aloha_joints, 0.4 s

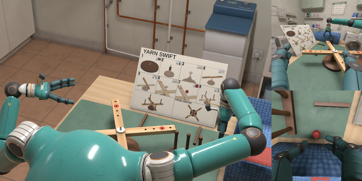R joints 95 78 -64 84 -84 93 -156, 553 -364 101, -1 1 -100, 100 9 0, 43, tips 0 -31 145, 12 29 147, -12 30 146. L joints 28 37 40 120 -68 81 -126, 429 267 231, 43 -90 -7, -90 -43 0, 126, tips 0 75 145, 12 -74 147, -12 -74 147. Torso joints 417. Base. Camera -822 -457 1225, 78 27 -57, 34 -94 2
[0.490, 0.647, 0.690, 2.102, -1.191, 1.417, -2.201, 1.00, 0.000, 0.075, 0.145, 0.012, -0.074, 0.147, -0.012, -0.074, 0.147, 1.651, 1.358, -1.119, 1.471, -1.474, 1.618, -2.729, 0.34, 0.000, -0.031, 0.145, 0.012, 0.029, 0.147, -0.012, 0.030, 0.146, 0.417, 0.000, 0.000, 0.000]

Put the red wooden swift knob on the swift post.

[0.490, 0.648, 0.690, 2.102, -1.191, 1.417, -2.200, 1.00, 0.000, 0.075, 0.145, 0.012, -0.074, 0.147, -0.012, -0.074, 0.147, 1.608, 1.348, -1.127, 1.481, -1.493, 1.570, -2.749, 0.35, 0.000, -0.031, 0.146, 0.012, 0.030, 0.147, -0.012, 0.030, 0.147, 0.417, 0.000, 0.000, 0.000]
